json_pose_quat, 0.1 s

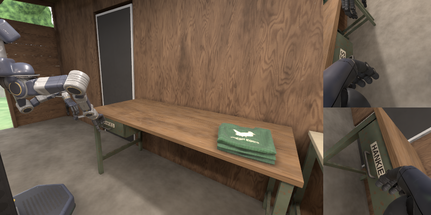R 468 -181 783, 34 0 -94, 54 82 20, 80, tips 15 -1 125, 21 94 126, 4 95 126, -13 95 122, -27 96 107. L 432 242 802, 0 0 -100, -18 98 0, 80, tips 15 1 124, 21 -94 126, 4 -94 125, -13 -95 122, -27 -93 108. Base. Camera -85 -1232 1243, 75 60 -26, 63 -78 2
{"right": {"position": [0.468, -0.181, 0.783], "rotation": [0.163, 0.296, 0.940, 0.053], "gripper": 0.080, "thumb": [0.015, -0.001, 0.125], "index": [0.021, 0.094, 0.126], "middle": [0.004, 0.095, 0.126], "ring": [-0.013, 0.095, 0.122], "little": [-0.027, 0.096, 0.107]}, "left": {"position": [0.432, 0.242, 0.802], "rotation": [0.001, 0.092, -0.996, -0.001], "gripper": 0.080, "thumb": [0.015, 0.001, 0.124], "index": [0.021, -0.094, 0.126], "middle": [0.004, -0.094, 0.125], "ring": [-0.013, -0.095, 0.122], "little": [-0.027, -0.093, 0.108]}, "base": [0.000, 0.000, 0.000]}

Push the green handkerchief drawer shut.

{"done": true}
